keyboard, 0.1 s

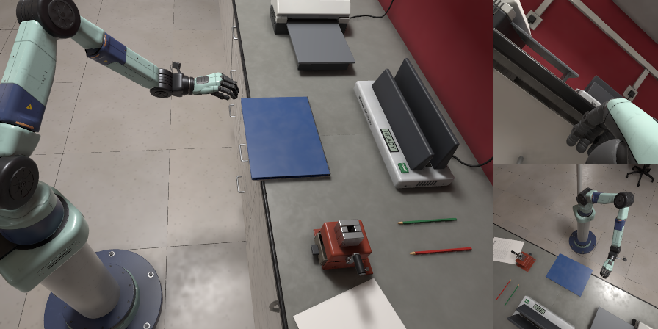R 0 829 909, 70 71 8, 70 -71 8, 22, tips 15 28 124, 21 65 126, 4 66 125, -12 66 121, -27 68 109. Camera 1044, 6 81 59, 100 -7 0

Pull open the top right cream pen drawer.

> d2 f3
